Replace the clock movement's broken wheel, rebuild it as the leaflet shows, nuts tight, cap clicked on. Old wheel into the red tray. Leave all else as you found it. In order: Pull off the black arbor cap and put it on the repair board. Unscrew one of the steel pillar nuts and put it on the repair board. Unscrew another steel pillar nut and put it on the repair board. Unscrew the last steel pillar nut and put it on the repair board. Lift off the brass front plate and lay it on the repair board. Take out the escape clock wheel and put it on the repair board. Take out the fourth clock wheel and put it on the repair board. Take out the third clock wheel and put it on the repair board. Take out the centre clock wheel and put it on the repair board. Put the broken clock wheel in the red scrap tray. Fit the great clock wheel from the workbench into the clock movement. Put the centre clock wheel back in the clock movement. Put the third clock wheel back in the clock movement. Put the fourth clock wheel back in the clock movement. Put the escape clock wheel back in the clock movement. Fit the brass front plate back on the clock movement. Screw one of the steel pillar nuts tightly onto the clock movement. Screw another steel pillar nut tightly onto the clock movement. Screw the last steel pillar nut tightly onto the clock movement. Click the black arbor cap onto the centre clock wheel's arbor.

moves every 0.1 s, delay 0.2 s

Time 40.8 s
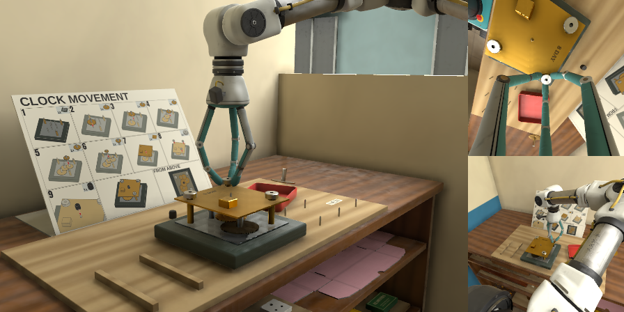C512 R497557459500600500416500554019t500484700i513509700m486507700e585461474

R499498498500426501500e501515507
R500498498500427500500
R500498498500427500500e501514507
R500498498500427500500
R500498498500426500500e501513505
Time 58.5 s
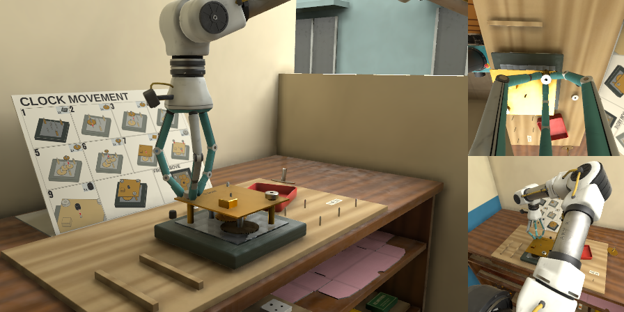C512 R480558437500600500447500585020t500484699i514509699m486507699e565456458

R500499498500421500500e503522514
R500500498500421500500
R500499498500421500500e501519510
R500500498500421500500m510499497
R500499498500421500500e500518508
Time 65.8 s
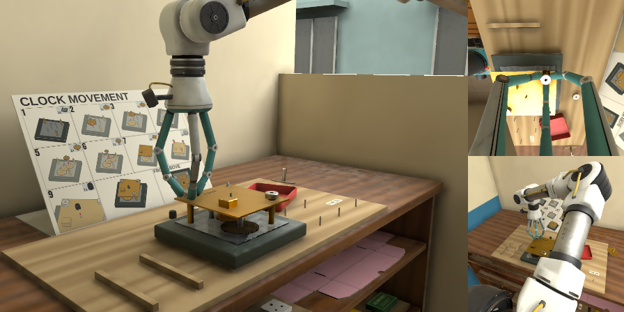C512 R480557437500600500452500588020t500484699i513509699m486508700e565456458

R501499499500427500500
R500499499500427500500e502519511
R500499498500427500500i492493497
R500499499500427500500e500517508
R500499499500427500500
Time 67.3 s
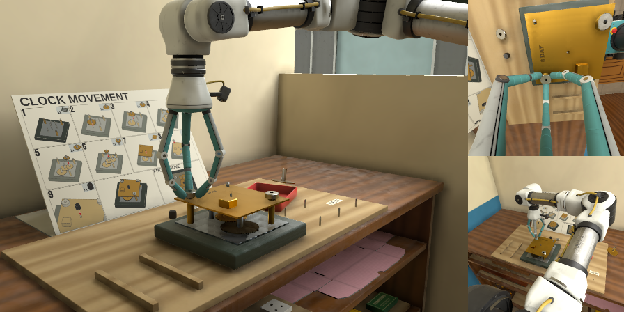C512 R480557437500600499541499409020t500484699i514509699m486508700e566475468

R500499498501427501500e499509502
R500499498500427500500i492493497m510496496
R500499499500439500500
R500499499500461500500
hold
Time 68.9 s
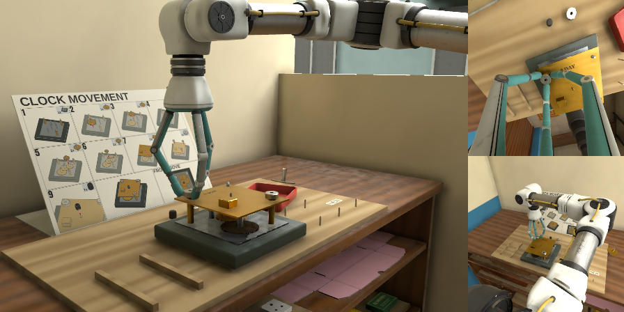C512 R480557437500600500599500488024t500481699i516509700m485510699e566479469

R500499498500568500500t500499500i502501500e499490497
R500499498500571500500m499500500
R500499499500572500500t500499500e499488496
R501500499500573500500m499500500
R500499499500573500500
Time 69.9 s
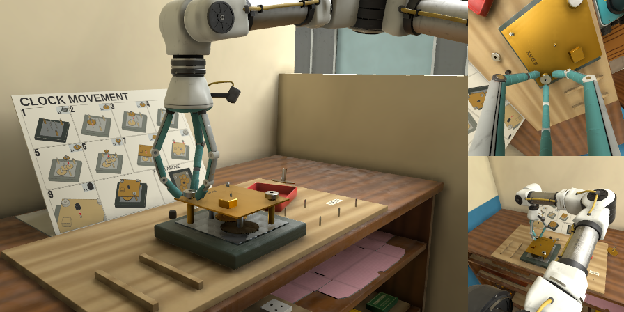C512 R480557437500600500459500409031t500478699i519511700m481511700e566471467

R500499499500572500500
R500498498500572500500e498483491
R501499498500573500500
R500500498500573500500e497486491
R500499499500573500500e497485490
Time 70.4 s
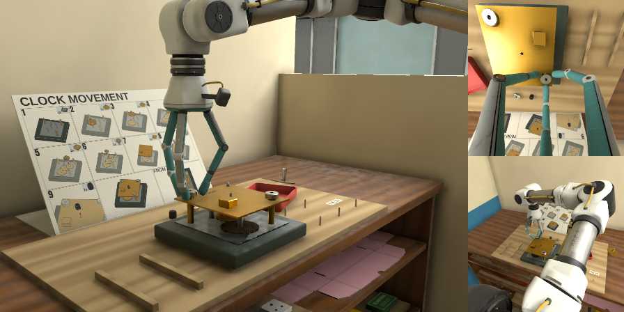C512 R480557437500600500401500487031t500478699i519511700m481511700e566464464

R500500499500573500500
R500499499500573500500e499482488
R501499498500573500500
R501499499500573500500e497481485
R500499499500572500500
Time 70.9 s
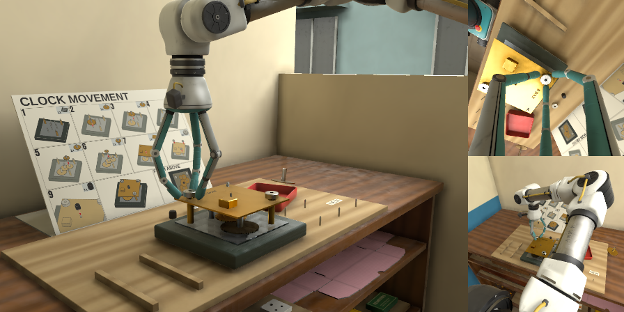C512 R480557437500600500438500578031t500478699i519511700m481511700e565457459

R500499499500572500500e494481481
R500499499500569500500
R500499499501550500500
R500499499501528500500
hold
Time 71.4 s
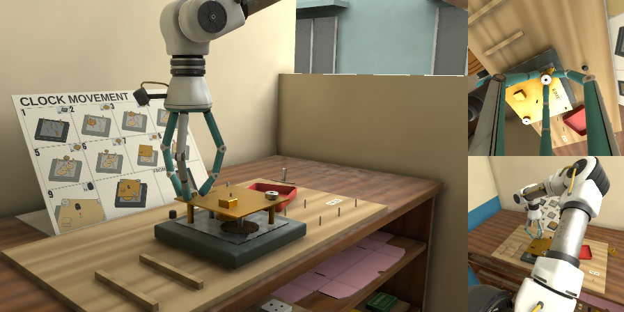C512 R480557437500600499532500595031t500478699i519511700m481511700e564449452

R500499498500503500500
hold
hold
hold
Rt500504500i495497500m504497500
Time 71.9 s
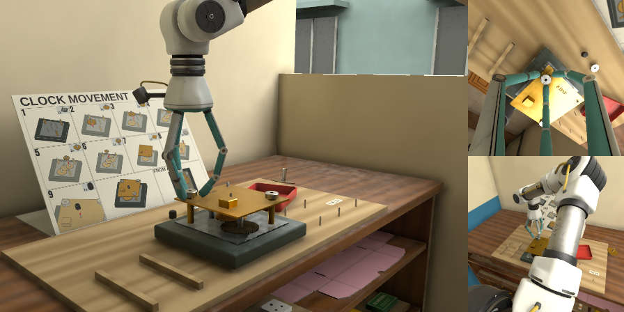C512 R480557437500600500547500588031t500478699i519511700m481511700e564448451

hold
Rt500504500m504498500
Rt500504500i495497500m505498500
Ri499500500m505498500
Rt500501500i497498499m502499499
Rt500505498i491495496m507496497
Rt500504498i492495497m506496497
R500500499500491500500
R501499499500475500500i493497498m506497498e500508507
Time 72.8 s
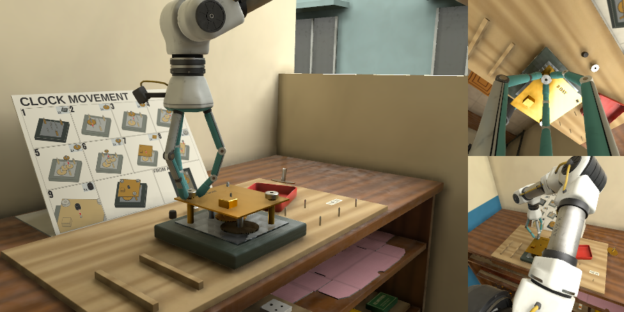C512 R480557437500600500547500589020t500483699i514508700m486508699e564448451

R500499499500457500500
R500499499500442500500i494496498
R500499499500433500500i495494498m507500498e503522519
R500499499500429500500
R500499499500427500500e503521516
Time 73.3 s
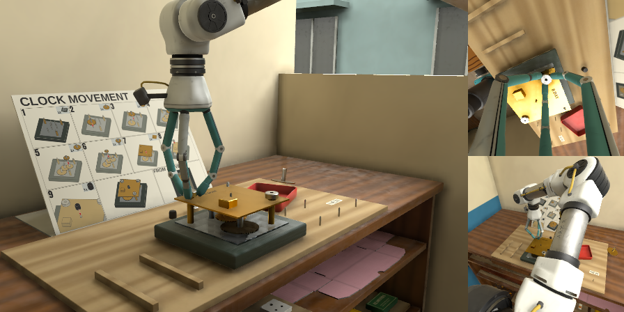C512 R480557437500600500491500600020t500484699i513510700m485506699e565453456

R500499498500427500500t500504499i494493497m509500498
R500499498500427500500t500505499i493492497e501521513
R500499498500427500500m510499497
R500499498500427500500i492492497e500519510
R500499498500427500500
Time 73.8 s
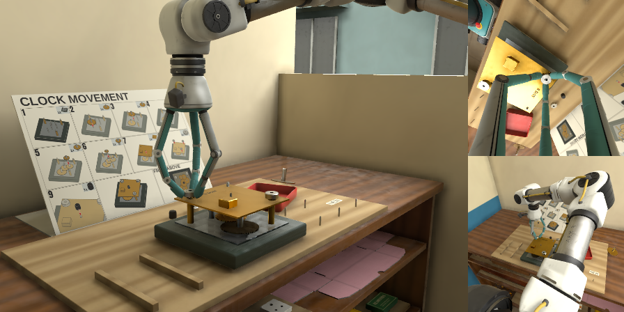C512 R480557437500600500410500544020t500483699i514508700m486507699e566461462

R500498498500427500500e501515509
R500498498500427500500
R500498498500427500500e501515507
R500498498500427500500
R501498498500427500500e501514506
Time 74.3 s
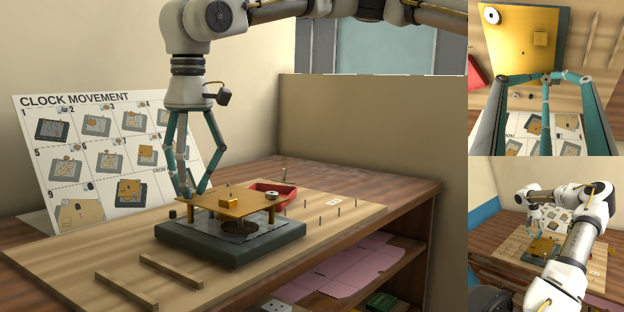C512 R480557437500600500416500446020t500483699i514508700m486507699e566468466

R501499498500427500500
R501498498500427500500e501513505
R501499498500427500500
R500498499501427500500t500506498m510500497e499512503
R501498499501427500500
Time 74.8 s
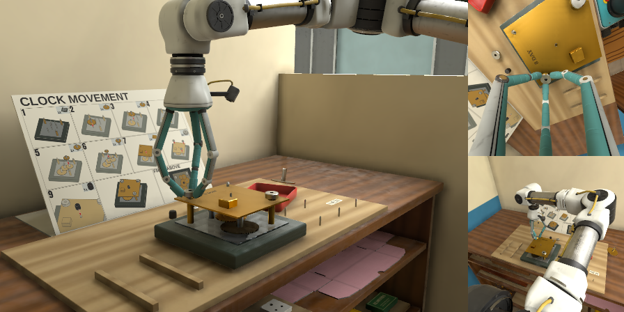C512 R480557437500600499502499400020t500483699i514508700m486507699e566474468

R500498499500427500500e501510503
R501500499500427500500m507498498
R500499499500427500500e499510502
R501499499500427500500
R500499499500439500500
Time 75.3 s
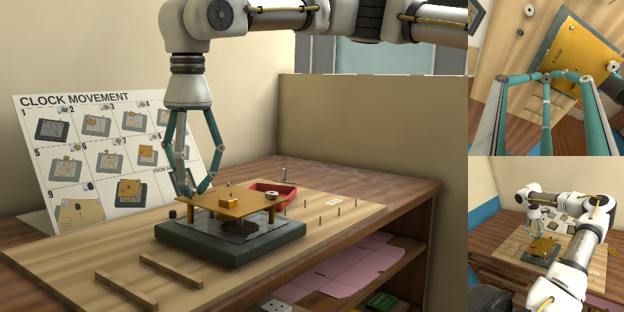C512 R480557437500600500587500450020t500484699i515507700m487508699e566478469

R500499499500461500500
Ri489495496m507496498
Rt500504499i490496496m505497498
Rt500503499i492497497m504498499
hold
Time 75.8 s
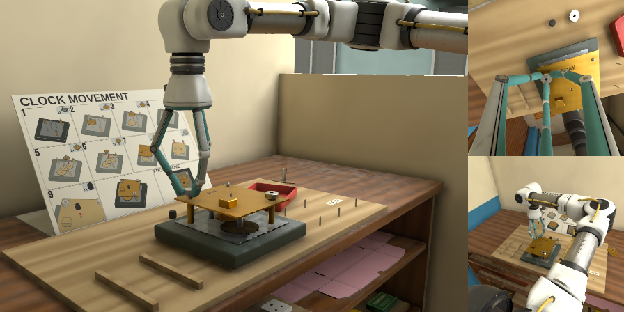C512 R480556437500600500600500503020t500484699i515507700m487508699e566481470

Ri492495497
R501497499
R501495499
R500490499500503500500e501494499
R499487499500508500500e501491498
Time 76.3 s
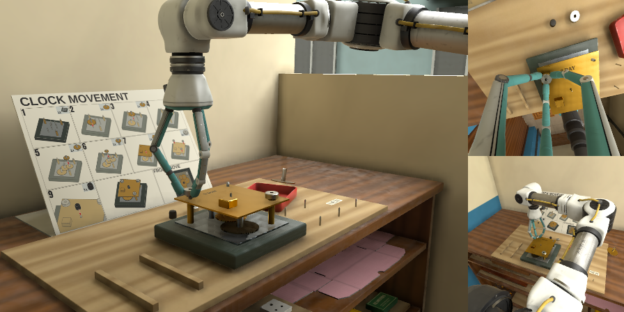C512 R480556437500600500600500503020t500484699i515508700m486508699e566480470

R494484503500519500500e498488495
R488484509501531500500
R479487516501543500500i491496497
R473492521500551500500
R470497524500554500500e481499483
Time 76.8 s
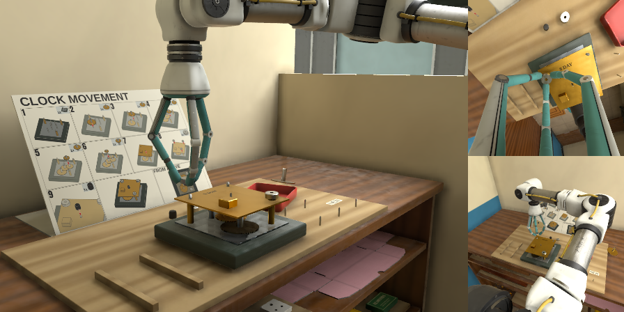C512 R477550440500600500596500473020t500484699i515508700m486508699e565476467

R470500524500554500500m506497498e479500481
R472504522501551500500t500504499i490495497m507497498e479501480
R475508519501548500500i491495497m506497498
R479515517501546500500t500503499i492496497m505498498
R483521514501545501500
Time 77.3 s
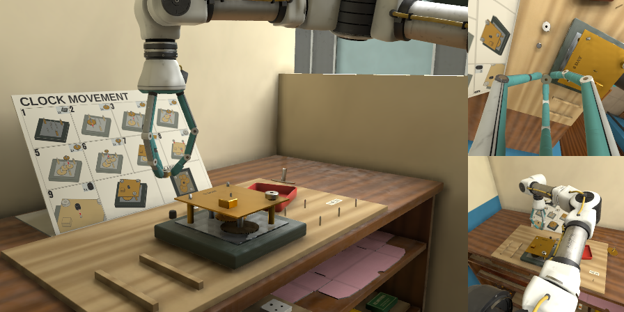C512 R465551449501600499553499415020t500484699i514508699m486507699e557476460

R487527511501547501500e488515491
R490532507501550501500m506499499e489515492
R494536504501553500500e491516493
R497540502500555500500e492518496
R499538500500551500500t500504499i491494497m508498498e493518497
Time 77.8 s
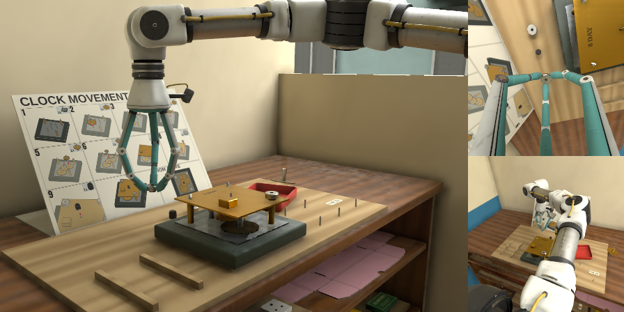C512 R459562454500600500488500401020t500483699i514508699m485508699e552482456

R500535500500543501500t500505499m509498497e495516499
R500526499501528501500i490494496m509497497
R500518498501515501500t500504499i491495497m507498498
R500510498t500503500i493496498m505499499
R501505499
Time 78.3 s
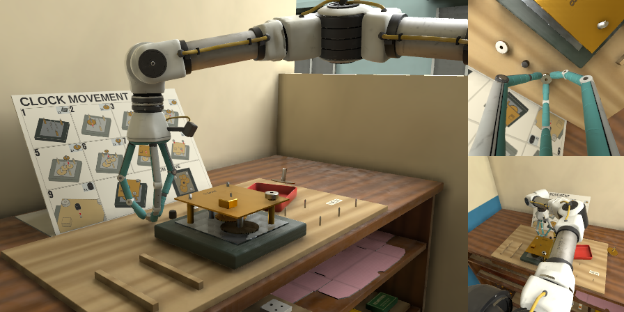C512 R459575454500600500439500421020t500484699i514508699m486508699e550487456

R501501499500500500500i492496497
Ri491496497
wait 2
R500500499500501500500t500501499i496498499m503499499
R500500499500502500500t500500499i500499500m501500500
R500500499500503500500t500499500i501500500m499501500
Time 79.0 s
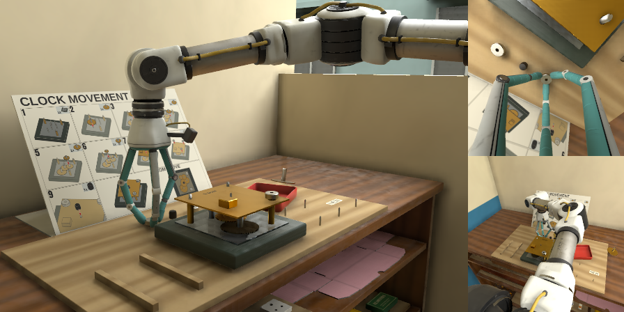C512 R459577454500600500437500422020t500484699i514508699m486508700e550488456

R501500499500504500500t500498501i501501500m498501500
R501499499t500497501i502501500m498501500
R501496499t500497500i502502500m497501500
R500491499t500495500i504503500m496503500
R500485498500502500500i503502500
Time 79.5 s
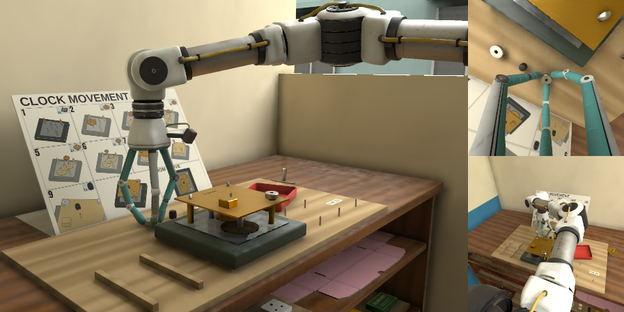C512 R459577454500600500434500425025t500481700i517509700m484509700e551488456

R500474498500512500500
R501465498500524500500
R503459498500532500500e501477497
R505458497500535500500e502474497
R509462496500534499500e506475499
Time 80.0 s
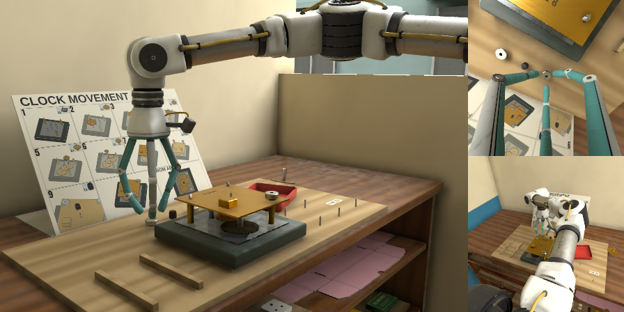C512 R459568454499600500423499436034t500476700i520512700m480512700e551482456

R513466494500533499500e509476502
R518472493500532499500e515478507
R523476492500531500500e517476510
R528481490500532500500
R532486488500533500500
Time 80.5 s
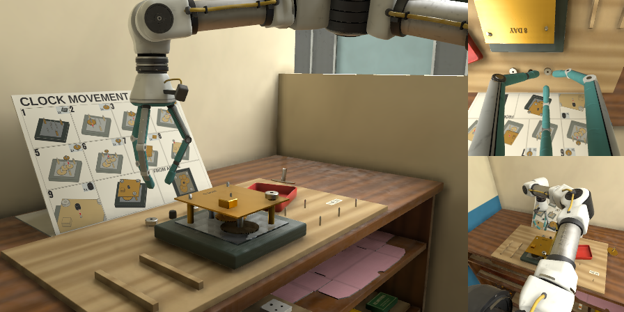C512 R463554453500600500402500478034t500476700i520512700m480512700e557471458

R538490486500538500500
R545494485500543500500e533474516
R553498482499550500500e538470515
R558499480499555500500e541468513
R562500479499558499500e543467510
